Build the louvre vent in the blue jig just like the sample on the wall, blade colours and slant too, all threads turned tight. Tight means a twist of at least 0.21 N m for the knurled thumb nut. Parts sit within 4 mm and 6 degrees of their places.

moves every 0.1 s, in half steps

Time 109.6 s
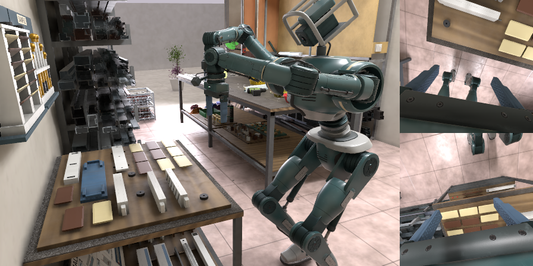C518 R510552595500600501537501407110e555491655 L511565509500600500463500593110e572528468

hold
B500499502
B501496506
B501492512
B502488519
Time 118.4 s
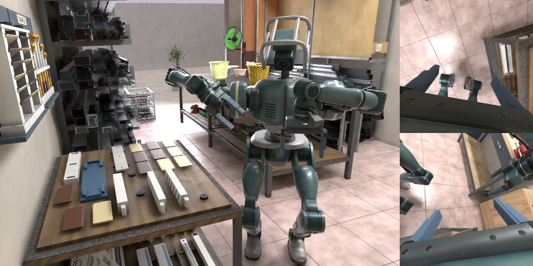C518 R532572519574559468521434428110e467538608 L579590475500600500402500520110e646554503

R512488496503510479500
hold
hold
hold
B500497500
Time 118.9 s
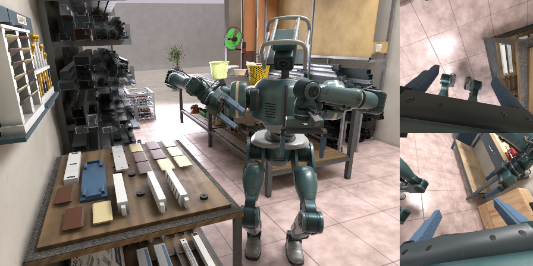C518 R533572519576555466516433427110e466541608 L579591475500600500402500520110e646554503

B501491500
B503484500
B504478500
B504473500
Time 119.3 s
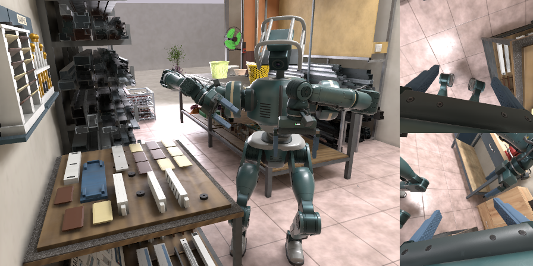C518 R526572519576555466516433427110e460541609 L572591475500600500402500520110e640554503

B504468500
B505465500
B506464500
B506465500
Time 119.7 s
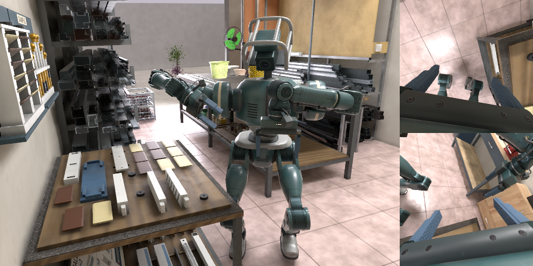C518 R511572520576555466516433428110e446541609 L557591476500600500402500520110e626554504

B505466500
B505469500
B504472500
B503478500
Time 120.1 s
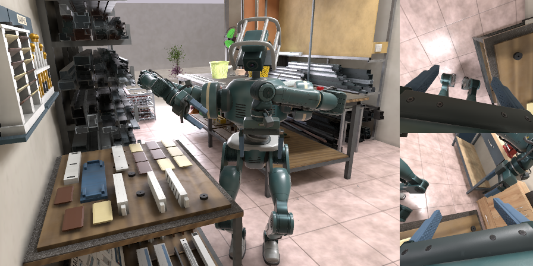C518 R499572520576555466516433427110e433541610 L544591476500600500402500520110e613554505

B502484500
B502491500
hold
hold
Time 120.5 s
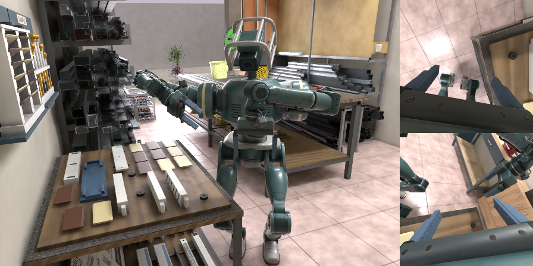C518 R495572520576555466516433428110e428541610 L541591476500600500402500520110e608554505

hold
hold
hold
B500501500
B499505500
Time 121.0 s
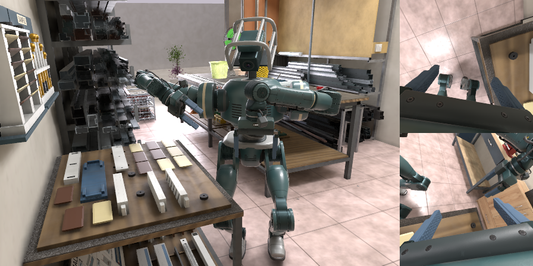C518 R496572520576555466516433428110e428541610 L541591476500600500402500520110e608554505

B498511500
B497518500
B497524500
B496529500
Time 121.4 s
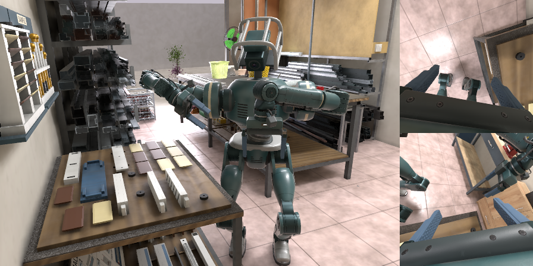C518 R504572520576555466516433428110e435541610 L549591476500600500402500520110e615554505

B495533500
B495535500
B495536500
B495536500
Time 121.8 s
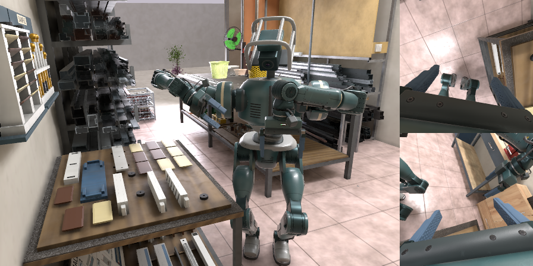C518 R518572519576555466516433428110e449541609 L564591475500600500402500520110e629554504

B495534500
B495530500
B496526501
B497521500
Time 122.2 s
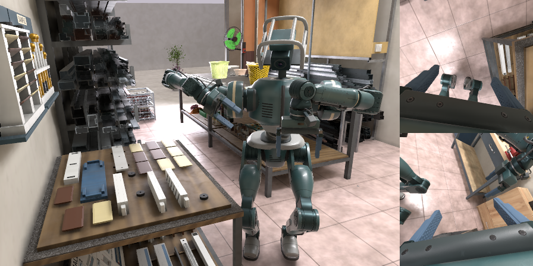C518 R531572519576555466516433428110e462541608 L577591475500600500402500520110e643554503

B498515500
B499508500
hold
hold
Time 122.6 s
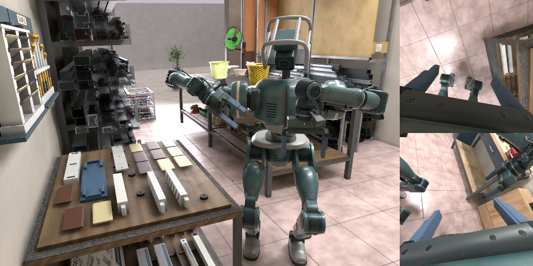C518 R534572518576555466516433428110e467541608 L580591474500600500402500520110e647554503

hold
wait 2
R502500502502500500500
R508498511509500495500
R518492526524498486500e506484501
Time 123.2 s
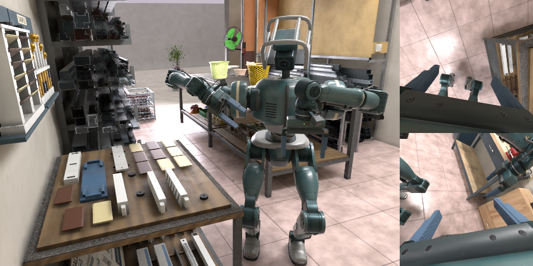C518 R535571519577555468515435426110e467540608 L580591474500600500402500520110e647554503

R526484541537496476500e512470500
R531474548546498471500e516462502
R531466548548498467500e517462504
R526460541544498469500e516466502
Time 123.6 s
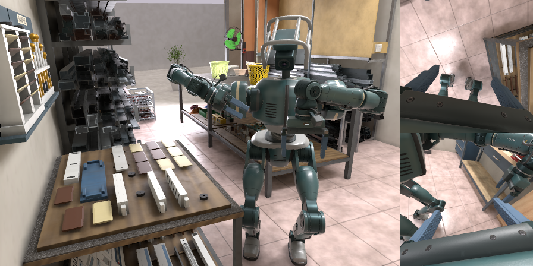C518 R540567528587546484506458409110e470534608 L580591474500600500402500520110e647554503

R519464530535498475500e514472502
R511476517522500483500e508484501
hold
R500498502
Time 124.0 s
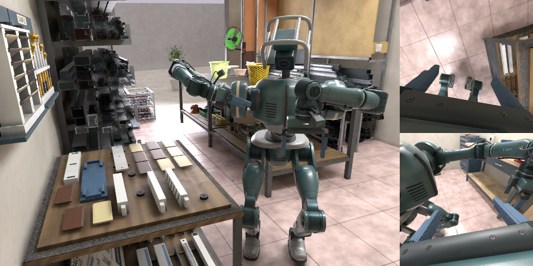C518 R543561532593537491501474403110e472530609 L580590474500600500402500520110e647553503

R500500500
hold
hold
B501496500
B501490500
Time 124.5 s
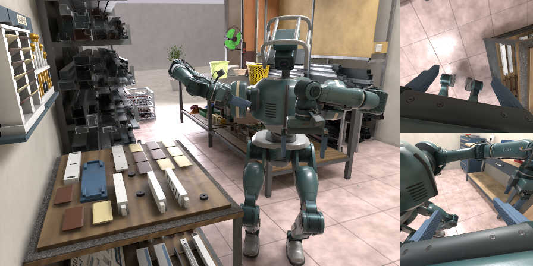C518 R542561532593537491502474404110e471530609 L579591474500600500402500520110e646554503

B502484500
B503478500
B504472500
B504468499
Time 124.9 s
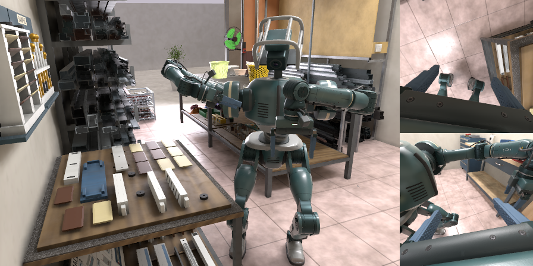C518 R532561533593537491502474404110e462530609 L569591475500600500402500520110e638554503

B505465499
B505464500
B505464500
B505465500
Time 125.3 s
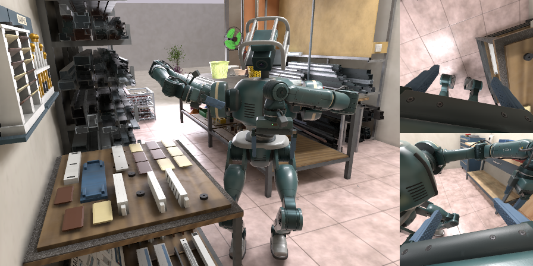C518 R517561534593537491501474404110e448530610 L554591476500600500402500520110e623554504

B505468499
B504472500
B503477500
B502483500
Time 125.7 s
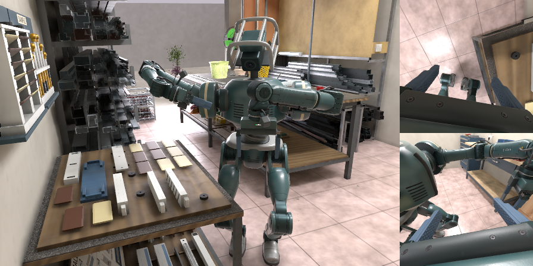C518 R506561535593537491501474404110e435530611 L542591477500600500402500520110e610554505

B501489500
hold
hold
hold
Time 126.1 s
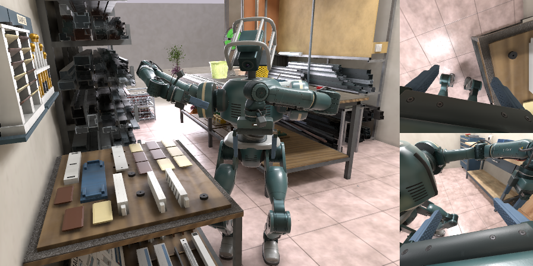C518 R504561535593537491501474404110e432530611 L541591477500600500402500520110e608554505

hold
hold
B500501500
B499504500
B499510500
